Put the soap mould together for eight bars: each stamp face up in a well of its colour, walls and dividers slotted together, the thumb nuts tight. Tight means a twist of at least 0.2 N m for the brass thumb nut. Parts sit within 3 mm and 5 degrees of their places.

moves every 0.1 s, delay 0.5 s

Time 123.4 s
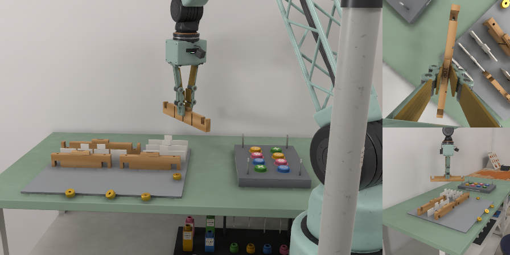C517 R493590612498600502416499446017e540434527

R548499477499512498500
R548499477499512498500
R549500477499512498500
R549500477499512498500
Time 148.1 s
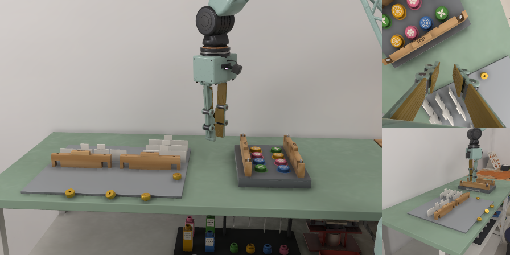C517 R512597568502600500439501421036e570431507

R453508500500486502500
R463512500500492503500
R474515501
R486513500501499503500
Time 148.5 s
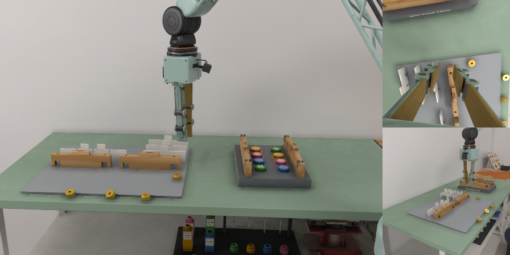C517 R488597567502600500471501404036e556438508

R493510501
hold
hold
hold
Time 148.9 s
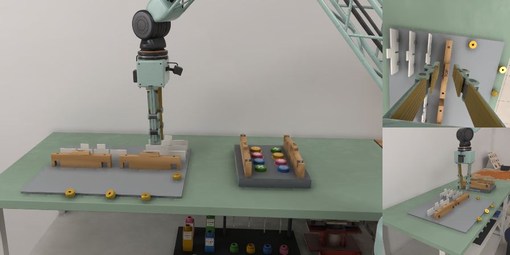C517 R467600567502600500492500400036e543447511

hold
R500501500
hold
hold
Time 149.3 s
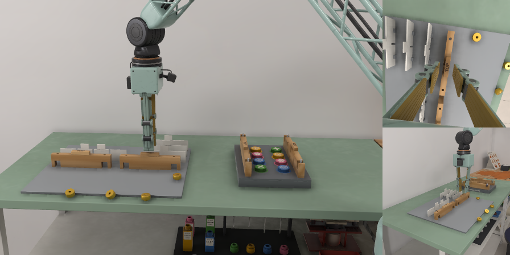C517 R463605567500600500493500400036e540450512

hold
R499500500
hold
hold
hold
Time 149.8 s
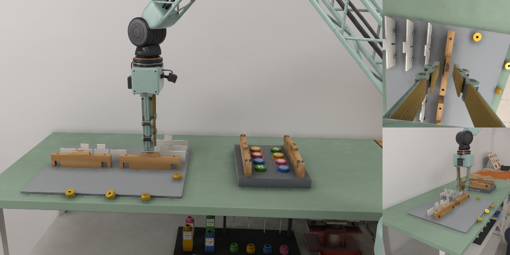C517 R463605567500600500493500400036e540449512

R500504500
R500508500
R499514500
R499518500499500499500
R500519500
R500517500
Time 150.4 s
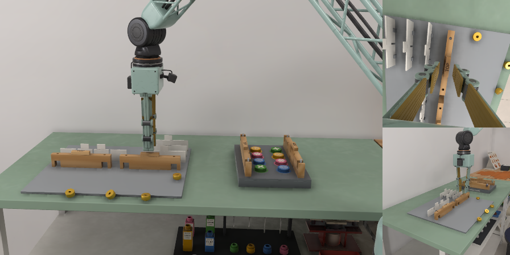C517 R463605567500600500493500400036e540449512

R500511499
R500507500
hold
R500501500
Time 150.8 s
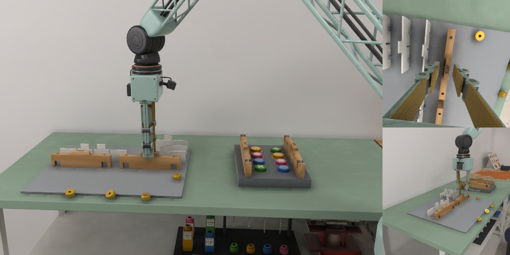C517 R463611567501600499493500400036e538452513

hold
R500500500500500500472
hold
hold
